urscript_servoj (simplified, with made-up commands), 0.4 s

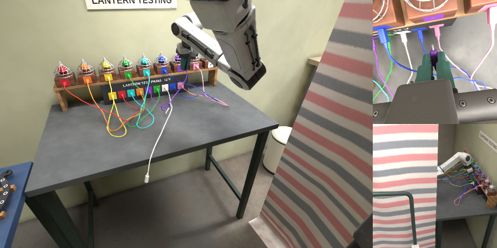R joints 68 45 -77 108 39 -91 23, 869 -184 997, 38 1 -92, 1 -100 -1, 11. Torso joints 553. Base. Camera -33 187 1309, 76 -33 -56, -39 -92 1
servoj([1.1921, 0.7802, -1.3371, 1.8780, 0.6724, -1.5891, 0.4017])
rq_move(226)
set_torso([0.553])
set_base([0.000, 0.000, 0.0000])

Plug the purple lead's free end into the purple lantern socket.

servoj([1.1035, 0.7927, -1.3004, 1.7352, 0.6500, -1.5112, 0.3722])
rq_move(255)
